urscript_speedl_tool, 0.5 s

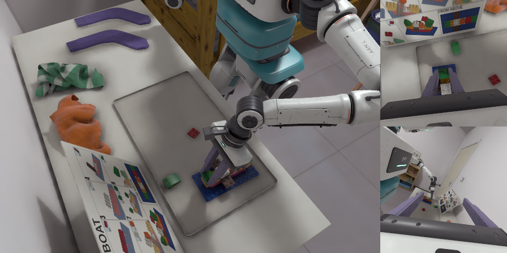R -134 418 910, 28 7 -96, -88 -38 -29, 128. L 55 742 347, -32 93 -17, -47 0 88, 30. Base. Camera 814, 0 82 57, 100 0 0

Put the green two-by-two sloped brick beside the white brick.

speedl(in_tool([0.000, 0.000, 0.000, 0.00, 0.00, 0.00]), a=5) # right
rq_move(0) # right
speedl(in_tool([-0.010, 0.000, 0.027, 0.00, 0.01, 0.00]), a=5) # left
rq_move(255) # left
set_base([0.000, 0.000, 0.000])
